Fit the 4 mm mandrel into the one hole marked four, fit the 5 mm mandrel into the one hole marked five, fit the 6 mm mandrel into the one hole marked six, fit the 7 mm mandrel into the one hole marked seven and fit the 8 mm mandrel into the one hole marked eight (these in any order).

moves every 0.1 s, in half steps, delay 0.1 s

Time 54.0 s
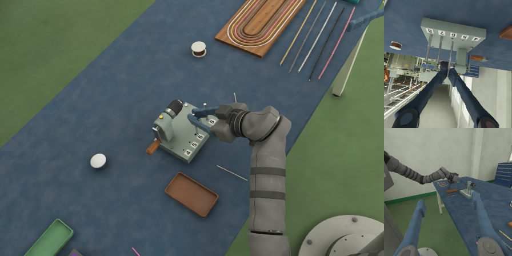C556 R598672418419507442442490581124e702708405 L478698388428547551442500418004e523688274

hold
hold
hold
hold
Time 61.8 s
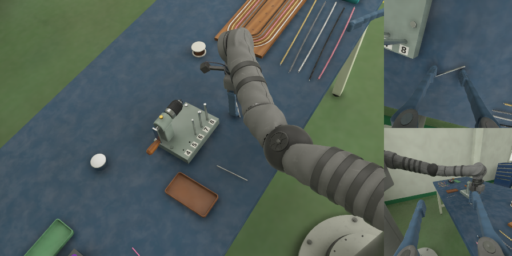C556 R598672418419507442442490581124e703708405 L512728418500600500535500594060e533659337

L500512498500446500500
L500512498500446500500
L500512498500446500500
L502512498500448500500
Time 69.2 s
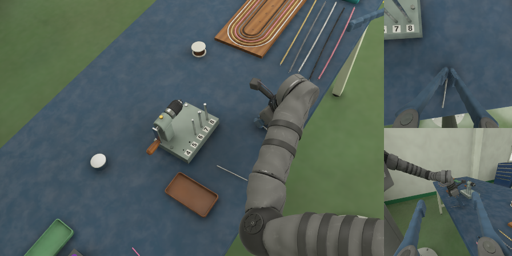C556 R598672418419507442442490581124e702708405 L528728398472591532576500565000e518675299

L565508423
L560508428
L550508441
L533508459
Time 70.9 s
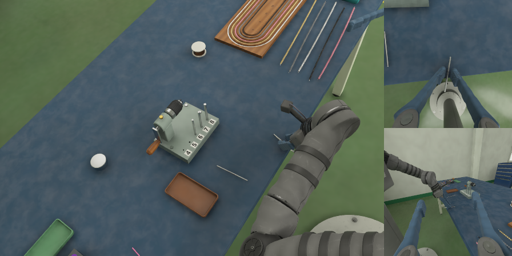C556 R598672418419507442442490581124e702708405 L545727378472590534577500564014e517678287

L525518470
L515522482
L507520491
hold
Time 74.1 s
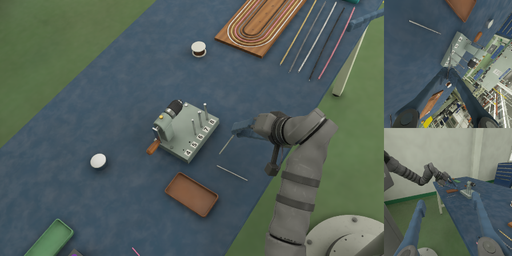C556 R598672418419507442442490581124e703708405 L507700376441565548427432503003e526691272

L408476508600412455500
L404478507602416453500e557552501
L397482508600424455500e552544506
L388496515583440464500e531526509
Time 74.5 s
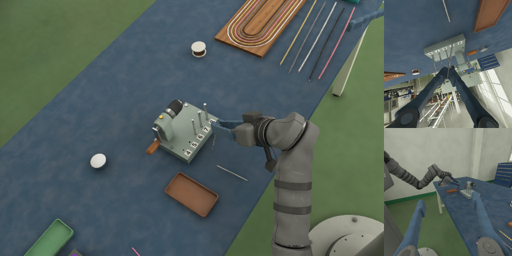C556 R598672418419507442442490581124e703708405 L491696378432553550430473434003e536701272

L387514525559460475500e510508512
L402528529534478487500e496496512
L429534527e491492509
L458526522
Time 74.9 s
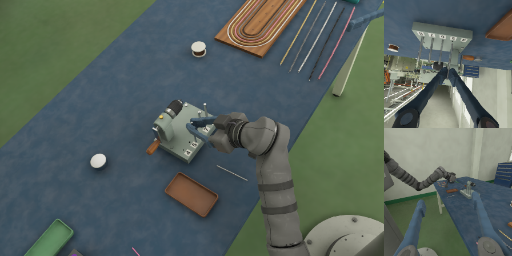C556 R598672418419507442442490581124e703708405 L476698381428548550442499419003e538703274

L477518515
hold
hold
hold
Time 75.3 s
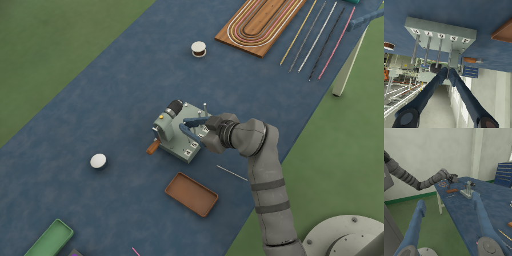C556 R598672418419507442442490581124e702708405 L472701383428547551442500418003e537702274

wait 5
L502504500
L502506500502500502500
L502508500
L500508500
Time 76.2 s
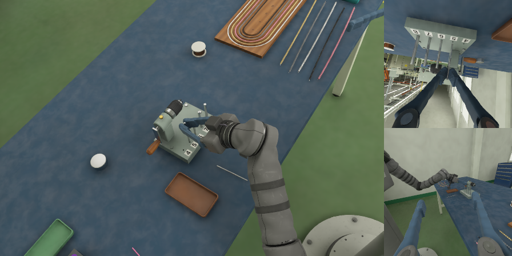C556 R598672418419507442442490581124e702708405 L472701383428547551442500419003e537702274

L500508500
L500508500
L500508500
L500510500
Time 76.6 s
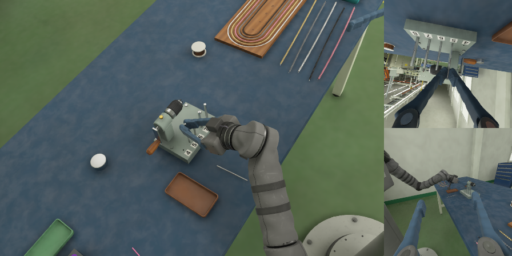C556 R598672418419507442442490581124e702708405 L473703383428546551442500418003e538702274

L500512500
L500514500
L500514500
L500516500
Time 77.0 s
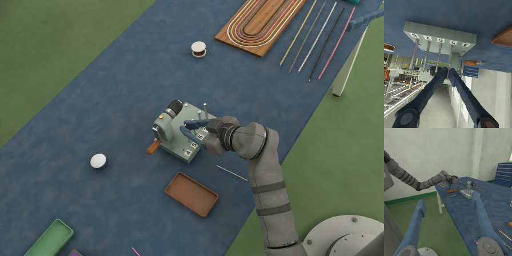C556 R598672418419507442442490581124e702708405 L473704383428546551442500419003e538703273

L500516500
L500516500
L500514500
L500512500
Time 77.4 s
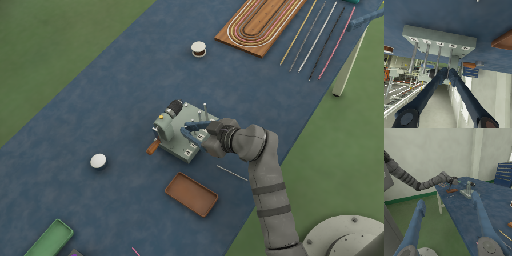C556 R598672418419507442442490581124e702708405 L472707383428546551442500418003e539703273

hold
hold
hold
L500500500
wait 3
L500500500500500500510
L500500500500500500507
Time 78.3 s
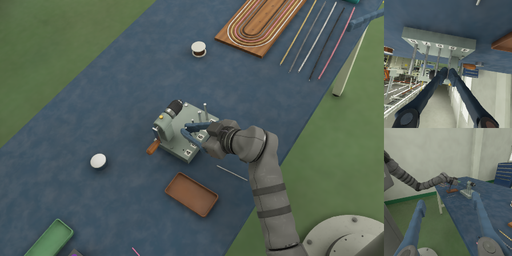C556 R598672418419507442442490581124e702708405 L473708383428546551442500419003e539703272

hold
hold
hold
L516490488
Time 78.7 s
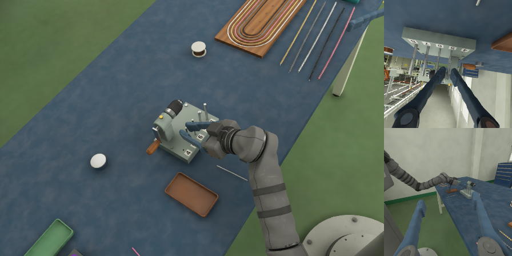C556 R598672418419507442442490581124e702708405 L473708383428546551442500419013e539703272

L534476475498500500500
L548468463474514510500
L553466460442532521500
L546472463414552535500e432440471
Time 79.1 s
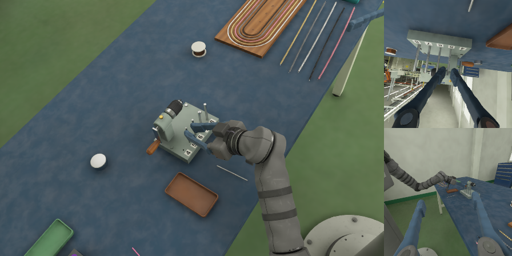C556 R598672418419507442442490581124e702708405 L477704379428547551440494420013e540704271

L542478466396566540497e417420477
L536488465390576543500
L532500465388584543500
L528512466389590539500
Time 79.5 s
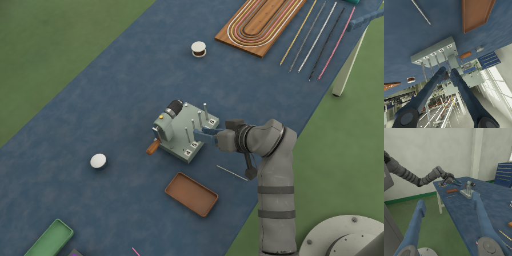C556 R598672418419507442442490581124e702708405 L485701374434560546425442467013e526691266

L525526470391594537494
L520534473393598536500
L518540476398600532495
L515542480402604529500
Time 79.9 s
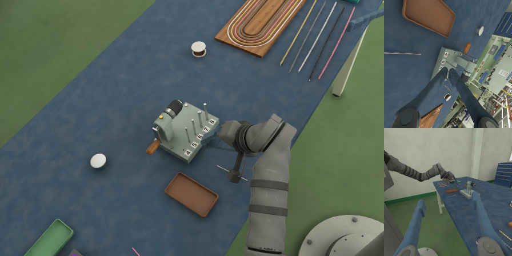C556 R598672418419507442442490581124e703708405 L488705370442571540437429533000e519682264

L515544482405608526500
L513544482409612524500
L513544484414616521500
L512544486418616518500
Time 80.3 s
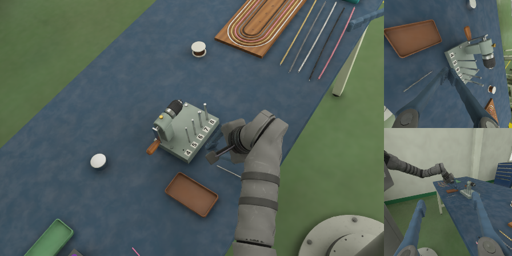C556 R598672418419507442442490581124e702708405 L490711367451581532482455587000e514672265

L512544486425614514500
L512546486440596511500
L514546486456574507500
L512540488473546504500
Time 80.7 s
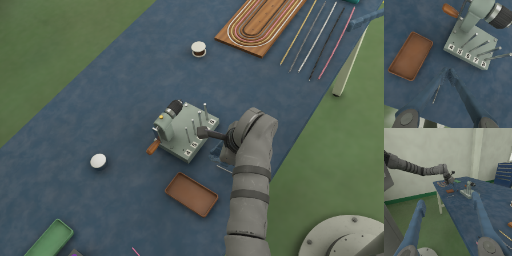C556 R598672418419507442442490581124e703708405 L493719365462589523541494591000e511667267

L507526493486526502500
L505514497
L502506498
hold
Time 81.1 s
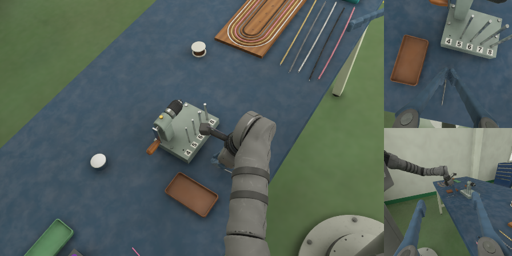C556 R598672418419507442442490581124e703708405 L493722364463590522551500586000e511667267

hold
hold
L500510500
L500520500
L500528500500502500500
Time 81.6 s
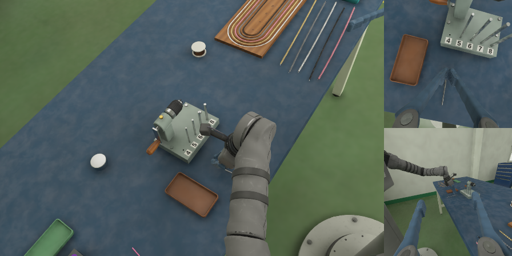C556 R598672418419507442442490581124e703708405 L494723364463590522551500586000e511667267

L500528500
L500526500
L502522498
L513516492
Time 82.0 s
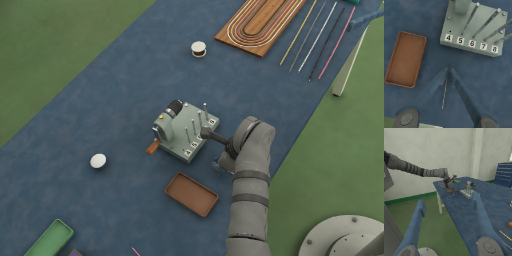C556 R598672418419507442442490581124e703708405 L494727364464590522552500585000e512669266

L527510482
L547508471
L563508461
L574508453
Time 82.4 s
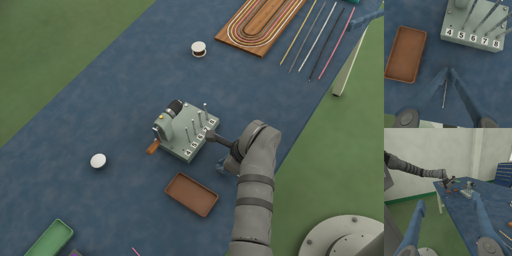C556 R598672418419507442442490581124e703708405 L498728362463590523552500585000e512670265

L581508450
L581508448
L578508452
L567508458
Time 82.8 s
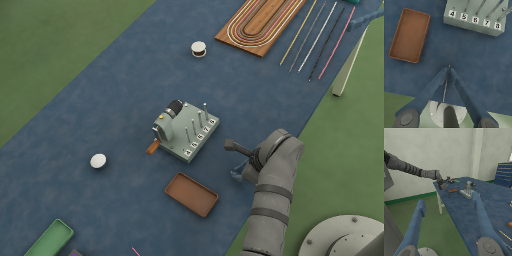C556 R598672418419507442442490581124e702708405 L509728355463590523552500585000e514670259

L556508464
L538508476
hold
L511508492
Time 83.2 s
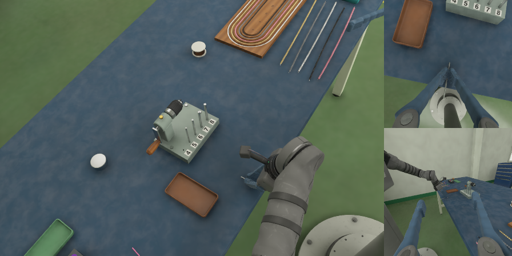C556 R598672418419507442442490581124e702708405 L517728350463590523552500585000e515671256

hold
hold
hold
L505498497498500498510
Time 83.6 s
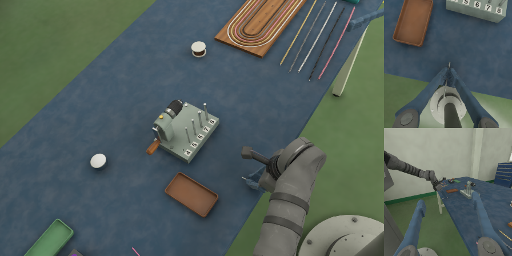C556 R598672418419507442442490581124e703708405 L517728350463590523552500585000e515671256

L505490495498500498507
L514488490500500500500
L525490486502500502500
L538494478503500505500e510512485
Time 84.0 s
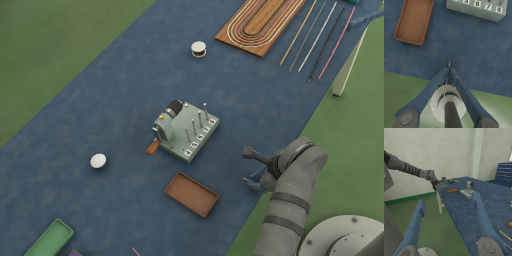C556 R598672418419507442442490581124e702708405 L519727349464591522552500585011e515671256

L547500471503502507500
L549504469503502507500
L547510473503502505500
L533518481
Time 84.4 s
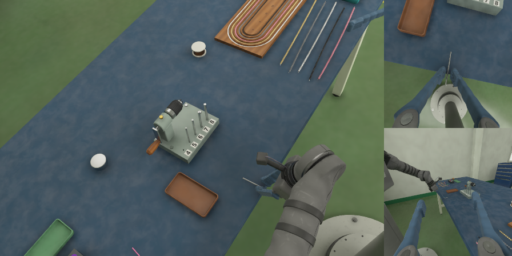C556 R598672418419507442442490581124e702708405 L525727345461589524553500585013e516672253

L520524489502502502500
hold
hold
hold
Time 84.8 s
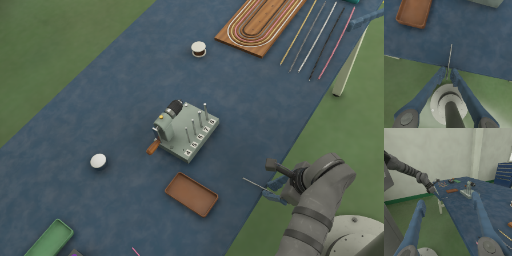C556 R598672418419507442442490581124e703708405 L529730343460588525554500584013e518675251

L500502500
hold
L500502500500500500487
hold
L500500500
hold
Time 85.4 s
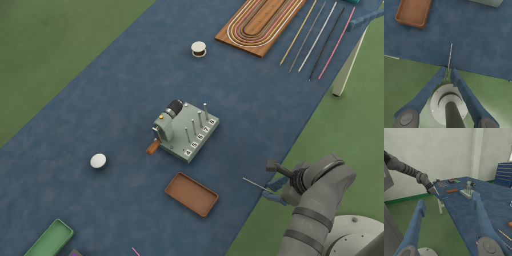C556 R598672418419507442442490581124e703708405 L529730343460588525554500584013e518675251

hold
hold
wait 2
L489478504500498500500
L476454512502494498500
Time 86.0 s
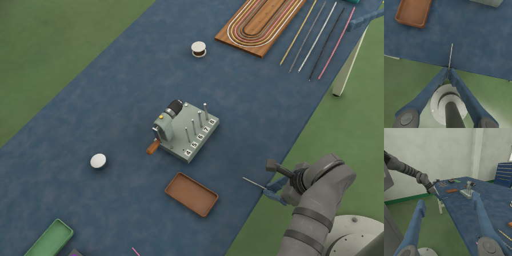C556 R598672418419507442442490581124e702708405 L529730343460588525554500584002e518675251

L458434522517472497500
L447426530532448493500
L440428533551422488500
L438436535561406483500
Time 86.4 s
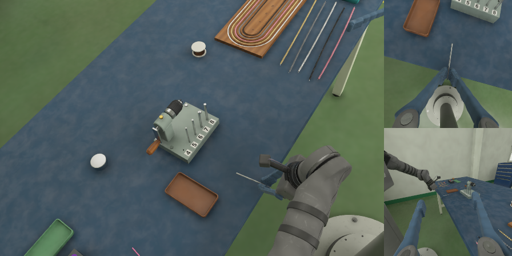C556 R598672418419507442442490581124e703708405 L524722345459587526544494590002e516672252

L438442535572398481500
L438446533576396480500
L438446533581398476500
L438448533583400475500
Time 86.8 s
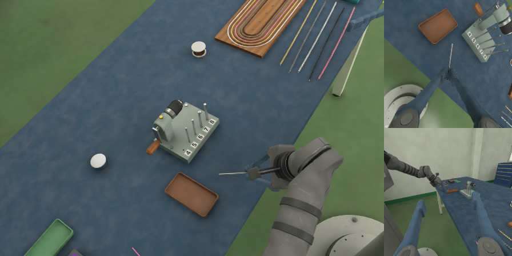C556 R598672418419507442442490581124e703708405 L514713351452581532494460591002e517673252

L436450534586402471500
L436454536588404469500
L432456536590406468500
L434460536592410466500
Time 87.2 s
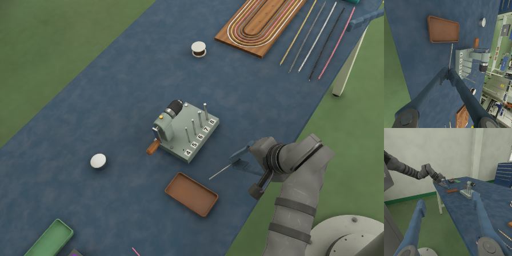C556 R598672418419507442442490581124e703708405 L503704357443572540442430542002e520679253

L430464535595414464500
L429468537597418465500
L427472539599420463500
L427474539601424461500
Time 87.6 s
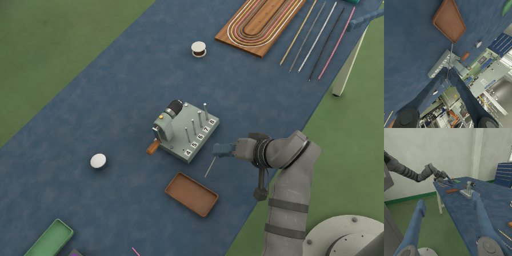C556 R598672418419507442442490581124e703708405 L494699362437563544425436484002e524685254

L423478540604428458500
L418482544600434459500
L409498550580450468500
L406516554554468480500
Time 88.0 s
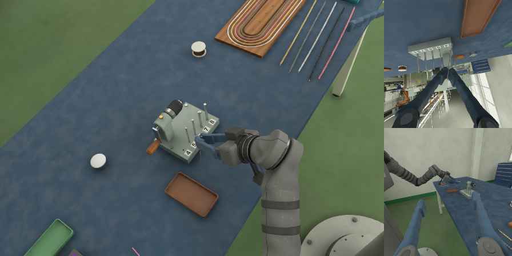C556 R598672418419507442442490581124e703708405 L482696368431553549432476430002e531695259

L422528548530484491500e500506536
L441532537
L466526525
L481518515
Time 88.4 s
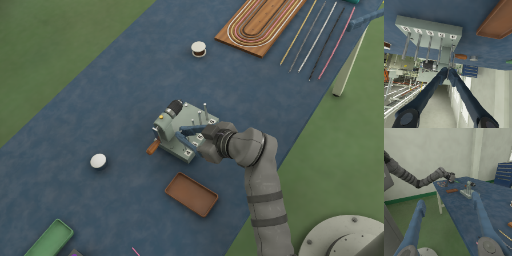C556 R598672418419507442442490581124e703708405 L469699375428547551442500418002e533698266

hold
hold
hold
hold
